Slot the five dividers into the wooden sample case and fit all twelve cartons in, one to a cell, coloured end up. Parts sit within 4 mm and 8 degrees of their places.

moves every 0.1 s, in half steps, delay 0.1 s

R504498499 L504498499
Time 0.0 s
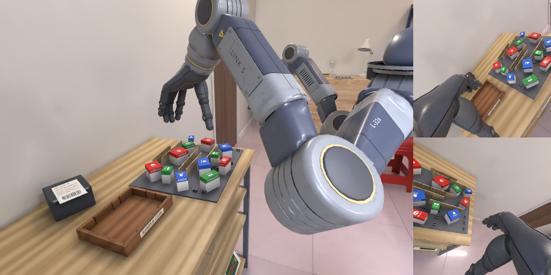C522 R555562480500600500428500570096t515488623i521606624m504606625r487607622l472604602e597562411 L490540379500600500572500430096t515512623i521394624m504394625r487393622l472396602e530537305

R504492499 L504492499
R502478502e498480500 L502478500e498482502
R502464502e500464502 L502462502e498464502
R504456501e500456500 L504454501e500456500
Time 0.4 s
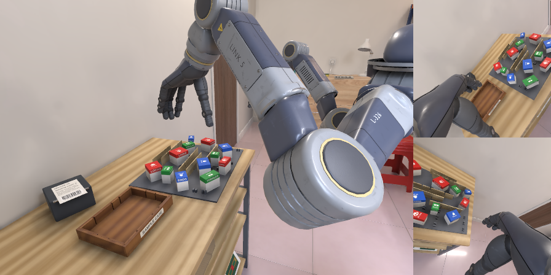C522 R555558480500600500428500570096t515488623i521606624m504606625r487607622l472604602e596560412 L489536379501600500572500430096t515512623i521394624m504394625r487393622l472396602e530536305

R504456499e500458500 L506456499e500458500
R502464500e502464500 L504464499e502464500
R502482500e504480499 L502480500
hold
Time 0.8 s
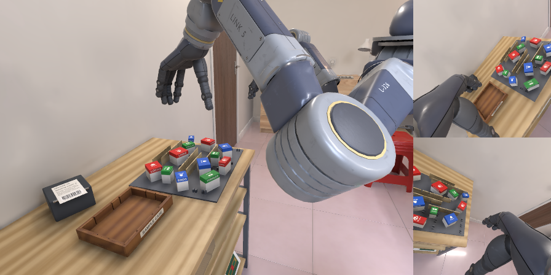C522 R555550480500600500428500570096t515488623i521606624m504606625r487607622l472604602e597551412 L490528379500600500572500430096t515512623i521394624m504394625r487393622l472396602e530526305

hold
hold
hold
hold
B500501496
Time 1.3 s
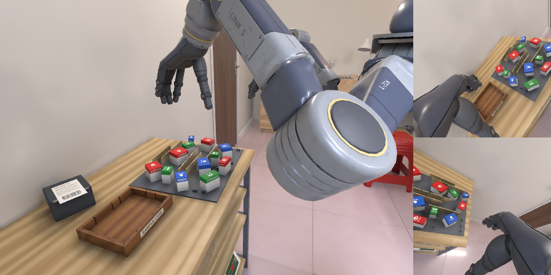C522 R555550479500600500428500570096t515488623i521606624m504606625r487607622l472604602e597550411 L489528379501600500572500430096t515512623i521394624m504394625r487393622l472396602e530526304

B500505488
B501509477
B501513466
B501517456
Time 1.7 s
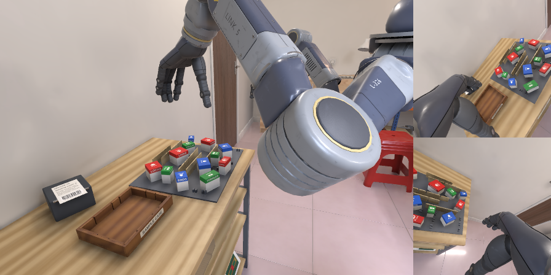C522 R557550481500600500431500572096t515488623i521606624m504606625r487607622l472604602e597550412 L489528383500600500569500428096t515512623i521394624m504394625r487393622l472396602e526526307

B502521447
B502524439
B503526432
B503528428
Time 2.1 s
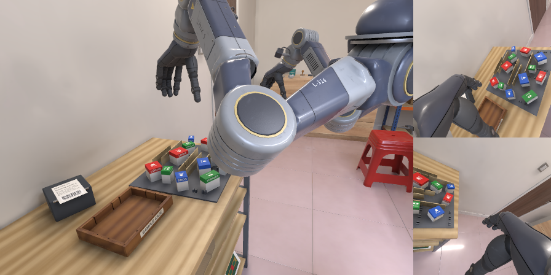C522 R568550487500600500443500582096t515488623i521606624m504606625r487607622l472604602e596550412 L485528401501600500557500418096t515512623i521394624m504394625r487393622l472396602e510526320

R504498501 L504498501 B503529425
B503529423
B504529422
B504529424
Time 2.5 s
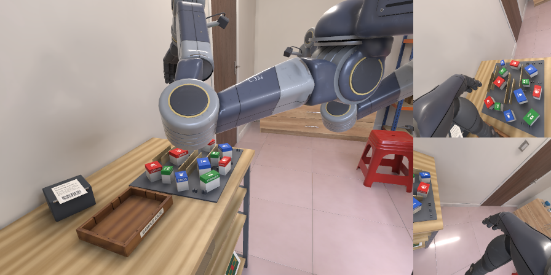C522 R585550493500600500464500593096t515488623i521606624m504606625r487607622l472604602e596550413 L484528428501600500536500407096t515512623i521394624m504394625r487393622l472396602e491525343

B503528427
B502526432
B502524438
B502521446
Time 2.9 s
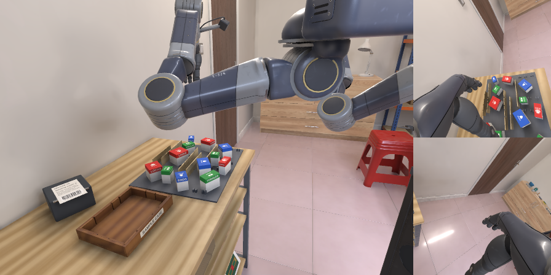C522 R603550495500600500485500599096t515488623i521606624m504606625r487607622l472604602e595550415 L490528454501600500515499401096t515512623i521394624m504394625r487393622l472396602e478525370

B502518455
B501514464
B501510474
B500505485
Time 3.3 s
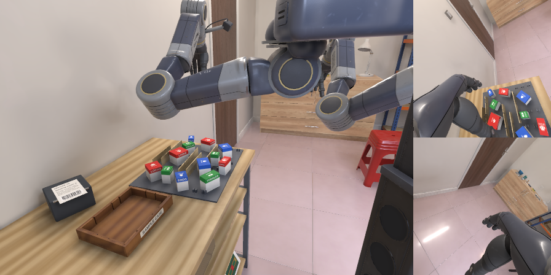C522 R614550493500600500500500600096t515488623i521606624m504606625r487607622l472604602e595550416 L497528470500600500500500400096t515512623i521394624m504394625r487393622l472396602e472525388

hold
hold
hold
hold
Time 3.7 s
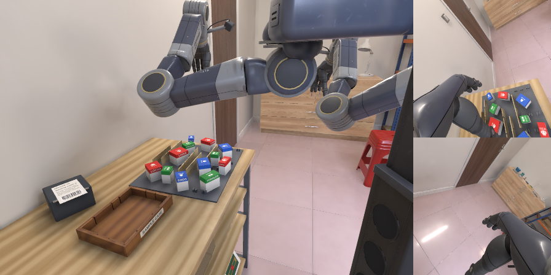C522 R617550493500600500502500600096t515488623i521606624m504606625r487607622l472604602e595550416 L499528472500600500498500400096t515512623i521394624m504394625r487393622l472396602e472525392

hold
hold
Li501500500r500505501
Lm501500500r500528499l501515506
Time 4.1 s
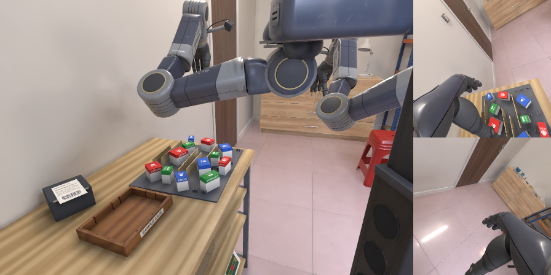C522 R616550493500600500502500600096t515488623i521606624m504606625r487607622l472604602e595550416 L498528472500600500498500400096t515512623i521394624m504394625r487393622l472396602e472526392

Li502500500m502500500r501560477l505546502
Lr502559452l507563477
Lr504534448l506547454
Lr502508467l504518458
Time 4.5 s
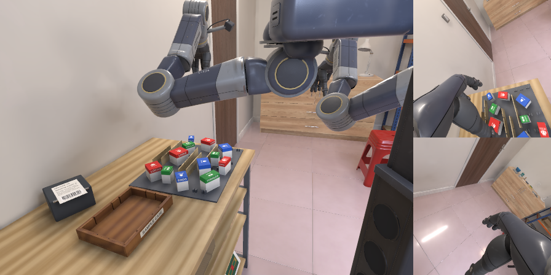C522 R617550493500600500502500600096t515488623i521606624m504606625r487607622l472604602e595550416 L498528472500600500498500400096t515512623i523395624m506394625r488452599l475443603e472526392

Ll500500480
Lr500499497l501500496
L502502498500504500500l501500498
L498512500502512500500
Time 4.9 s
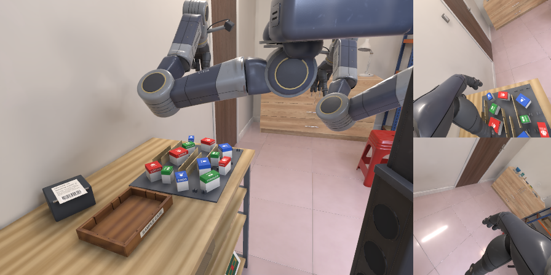C522 R617550493500600500502500600096t515488623i521606624m504606625r487607622l472604602e595550416 L498528472500600500498500400096t515512623i523394624m506394625r490460567l478461562e472525392

L493526506504520499500t500494501i501510501m500507500l500499497
L490542510506532499500t500488501i501515501m500512500
L487552513506542499500t500488501i500514500m500512500l500500499
L485556514506546501500t500487500i500511500m500512500
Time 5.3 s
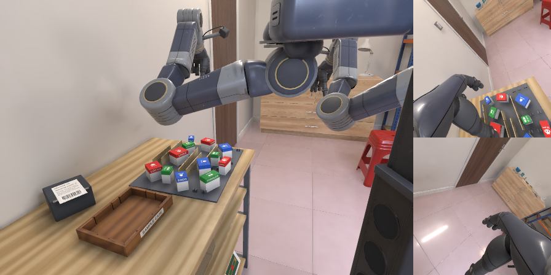C522 R617550493500600500502500600096t515488623i521606624m504606625r487607622l472604602e595550416 L497534474501600502482502402089t515506624i524404626m506400625r490459566l479461560e473532391

L485556516508548500500t500488500i500512500m500512500
L485556516508546500500t500487500i500513500m500512500e511530506
L485556514509546502500t500487500i500512500m500512500
L485556514509546504500t500489500i500512500m500512500
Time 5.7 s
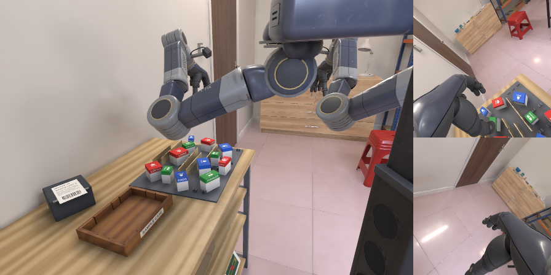C522 R617550493500600500502500600096t515488623i521606624m504606625r487607622l472604602e595550416 L493547478503600506449507414058t515491624i524420625m506416625r490459566l479461560e476542391

L487556513509546502500t500490500i500512500m500512500
L487556513507546503500t500491500i500512500m500512500
L487556513507546505500t500491500i500505500m500512500
L486556511510546506500t500490500i500505500m500505500
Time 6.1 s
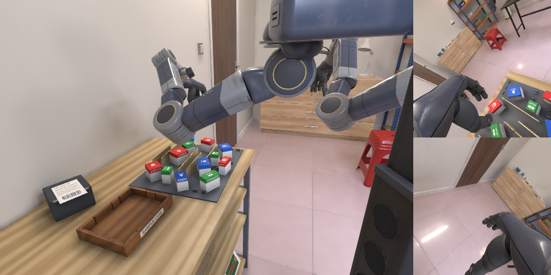C522 R617550493500600500502500600096t515488623i521606624m504606625r487607622l472604602e595550416 L489560481505599511423511438030t515478624i524435626m506431625r490459566l479461560e479546396

L488558511510546506500t500496500m500505500
L490558510510546506500t500496500e506490536
L490558508510546506500t500498499i500502499m500503499
L489558506510546508500t501489497i499505498m500506498r500500498l500500498
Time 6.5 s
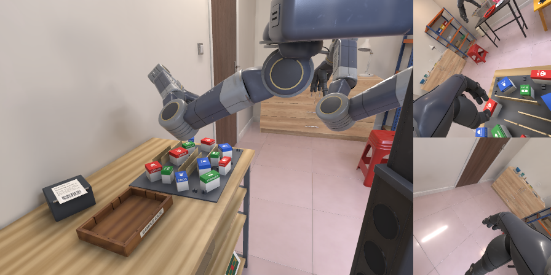C522 R617550493500600500502500600096t515488623i521606624m504606625r487607622l472604602e595550416 L486573485506599516406511469016t515470625i524439626m506438626r490459566l479461560e480546403

L493558506510546508500t500498500i500501500m500501500r500501500l501500500
L495560505510546508500t500492498i499503499m500504499r500500499l500500499
L497560503510544508500t499504501i500497501m500497501r500500501l500500501
L498556500510542508500
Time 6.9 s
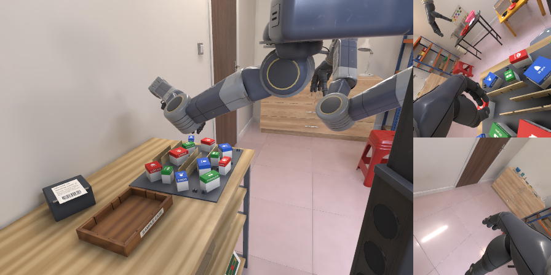C522 R617550493500600500502500600096t515488623i521606624m504606625r487607622l472604602e595550416 L484587486507598520400507504007t515464623i523442625m506442625r490460565l479461559e483544412

L498550500510538508500
L500536500508526507500t500502501
L502520498503512503500
hold
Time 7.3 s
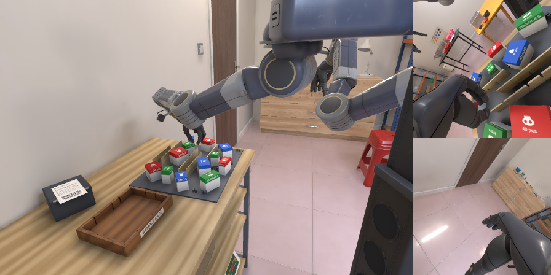C522 R617550493500600500502500600096t515488623i521606624m504606625r487607622l472604602e595550416 L483598487509597524405501531012t515467624i523440625m506440625r490460566l478461560e487543419

L502500498
hold
hold
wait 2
L505496495
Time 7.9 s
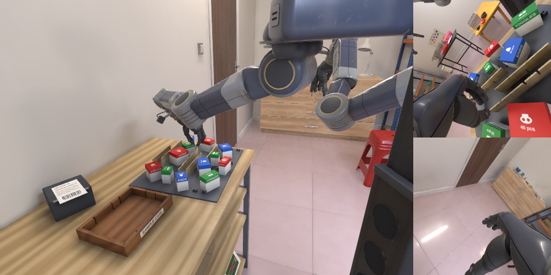C522 R617550493500600500502500600096t515488623i521606624m504606625r487607622l472604602e595550416 L483599487509597524405500532012t515467624i523440625m506440625r490460566l478461560e487543419

L505494495
hold
hold
L500510500
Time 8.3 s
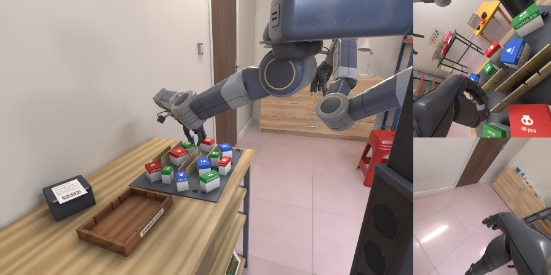C522 R617550493500600500502500600096t515488623i521606624m504606625r487607622l472604602e595550416 L484599487509597524405500532012t515467624i523440625m506439625r490460566l478461560e487544419

L498524502500502502500
L500534502
L502538500
L502534498
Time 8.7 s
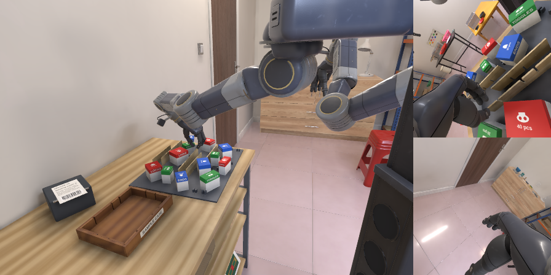C522 R617550493500600500502500600096t515488623i521606624m504606625r487607622l472604602e595550416 L483604488508597524406500533012t515467624i523440625m506439625r490460566l478461560e489544421

L503524495
L503510495
hold
hold
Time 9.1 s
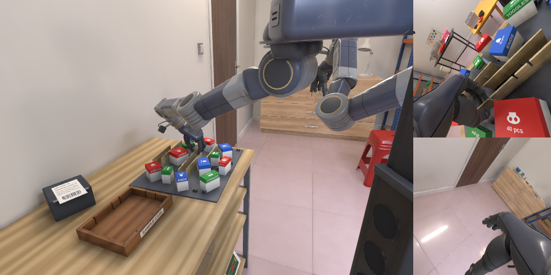C522 R617550493500600500502500600096t515488623i521606624m504606625r487607622l472604602e595550416 L483609488508597524406500533012t515467624i523440625m506439625r490460566l478461560e490545423

Lt500495500i500504500m500504500
Lm500505500
L502498500t500495500i500505500m500505500
Lt500495500i500505500m500505500
L503498497t500495500i500505500m500505500
